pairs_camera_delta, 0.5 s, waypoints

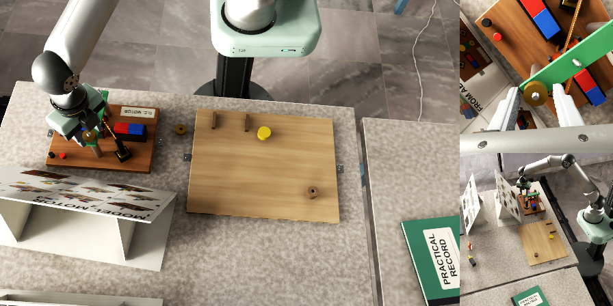R -321 -44 890, -7 43 90, 57 -72 39, 40. Base. Camera 923, 6 -44 -90

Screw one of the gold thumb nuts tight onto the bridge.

position x=+0 y=+0 z=+0 rotation rx=+3.0 ry=-21.6 rz=-45.6 grip=-40 | base forward=+0 left=+1 turn_left=+0.0
